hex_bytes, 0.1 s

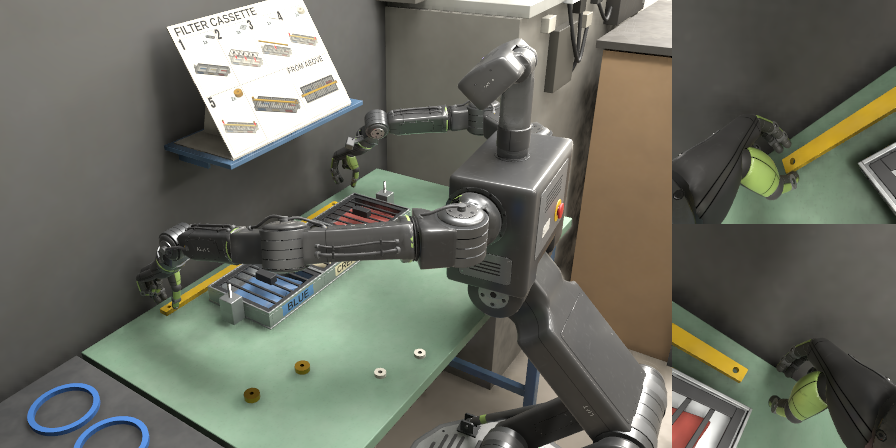R -10 854 1829, 0 100 0, -78 0 62, 35, tips 15 22 124, 24 72 125, 6 72 125, -10 40 66, -21 39 60. L -433 884 1285, 0 100 -1, 79 -1 -61, 35, tips 15 -22 124, 24 -72 125, 6 -72 125, -10 -40 66, -21 -39 60. Base. Camera 915, -2 48 88, 100 5 0

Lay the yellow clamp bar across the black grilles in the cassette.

800800800800800800A208008008008008008008008008008008008008008008007FF7FC820800800800A24800800800800800800800800800800800800800800800800800800
